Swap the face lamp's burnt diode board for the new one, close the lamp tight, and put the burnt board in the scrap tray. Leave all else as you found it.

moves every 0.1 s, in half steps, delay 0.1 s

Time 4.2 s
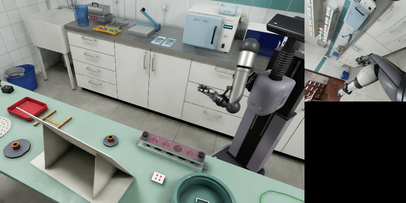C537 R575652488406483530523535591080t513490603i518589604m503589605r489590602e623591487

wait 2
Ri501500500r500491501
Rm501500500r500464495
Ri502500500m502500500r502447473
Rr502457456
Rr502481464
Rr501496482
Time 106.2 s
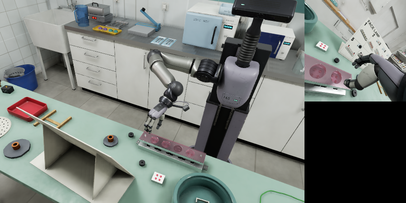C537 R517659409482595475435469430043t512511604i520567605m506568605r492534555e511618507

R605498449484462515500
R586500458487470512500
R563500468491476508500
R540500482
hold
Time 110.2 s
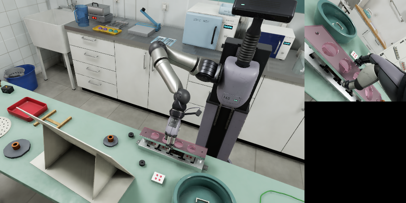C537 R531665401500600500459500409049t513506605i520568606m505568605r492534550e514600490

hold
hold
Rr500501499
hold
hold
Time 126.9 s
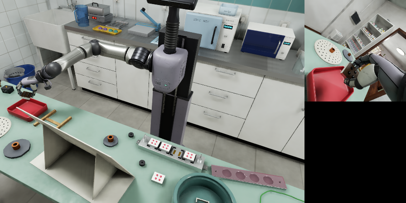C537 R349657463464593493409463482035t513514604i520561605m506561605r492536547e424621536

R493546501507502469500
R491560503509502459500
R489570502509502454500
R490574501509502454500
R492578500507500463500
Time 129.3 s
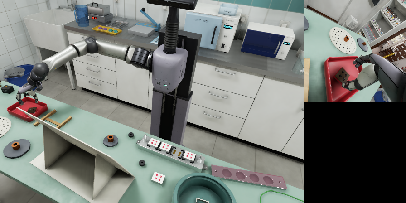C537 R352665461498600497402498480055t512505605i520573606m506573606r492534552e423613528

R625468446487488509500
R632484443487488509500r500500501
R637490441487488509500
R637492441487488509500
R637492441487488509500
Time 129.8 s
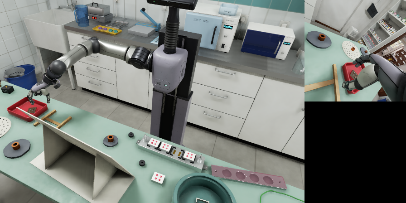C537 R376659450492599488405488473055t512505605i520573606m506573606r492534555e424618535

R637494441486488508500
R635494440486488508500
R635494440486488508500e499460460
R637494441487488509500e499452449
R637494441487488509500
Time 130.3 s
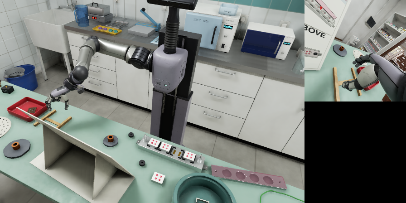C537 R402658438486596478408479467055t512505605i520573606m506573606r492534555e424612530

R637494441486488508500
R635496443486488508500
R631496444486488508500
R618496450488490508500
R599496457490492507500
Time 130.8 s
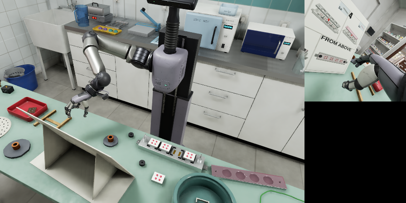C537 R428657426482593467412470462055t512505605i520573606m506573606r492534555e426600513

R575498469493494504500
R553498478
R532498487497496500500
hold
hold
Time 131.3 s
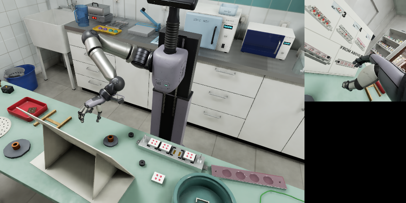C537 R440656420481591463415466461055t512505605i520573606m506573606r492534555e429596503

hold
hold
R503498500 B500502500
B499510500
B497520500
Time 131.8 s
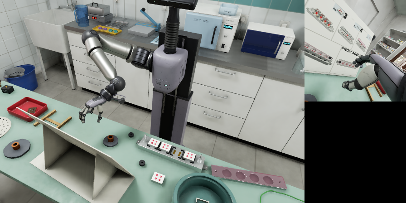C537 R441657420482591463415466460055t512505605i520573606m506573606r492534555e431596503

B496532500
B495542500
B494551499
B493558499
B492564499
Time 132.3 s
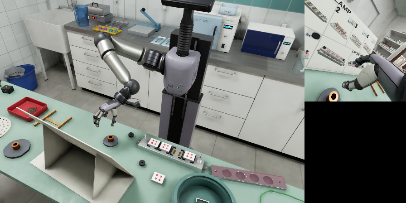C537 R463656413481591463415466460055t512505605i520573606m506573606r492534555e452596496

B491568500
B491570500
B491571499
B492570499
B492567499
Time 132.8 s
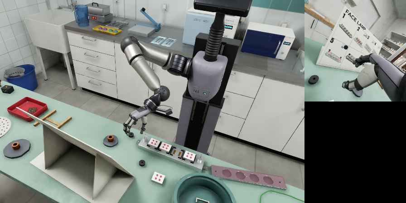C537 R497656402481591463415466460055t512505605i520573606m506573606r492534555e486596486

B492562500
B493555500
B494547500
B495538499
B496528499
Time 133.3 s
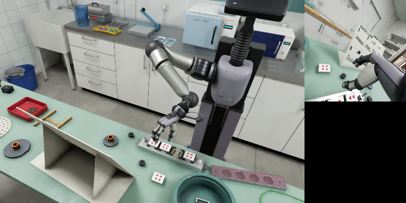C537 R523656394481591463415466461055t512505605i520573606m506573606r492534555e512596478

B498517500
hold
hold
hold
hold
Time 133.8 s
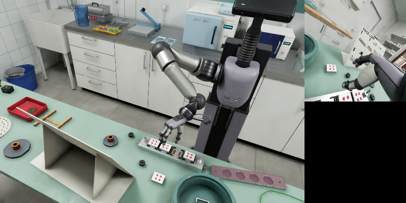C537 R527656393481591463414466461055t512505605i520573606m506573606r492534555e516596476

hold
hold
hold
hold
hold
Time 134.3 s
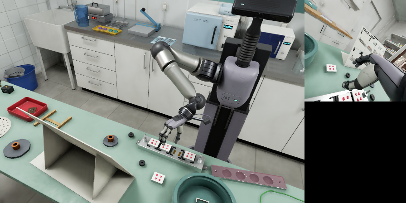C537 R527656393481591463415466461055t512505605i520573606m506573606r492534555e516596476

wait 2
R494502479506490500500t500499500i500501500m500501500
R483508456514478498500
R469514425523462498500
R461518405530452497500
R457526398533444497500
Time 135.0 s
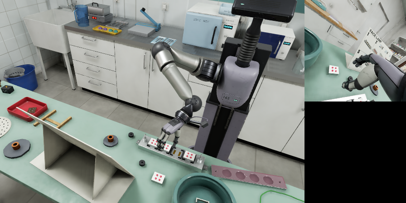C537 R523659384488595470422472444057t512505605i520574606m506574606r492534555e517596474

R458534399535440497500
R467556421535440497500e512520442
R478576444534440496500
R488594467530444497500
R495600483526452498500
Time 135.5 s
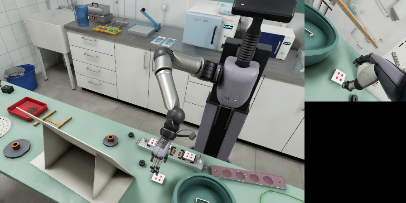C537 R517673369499600494453494412057t512505605i520574606m506574605r492534555e519599462

R499590493517466498500
R501572499
R501544501504492499500
hold
hold
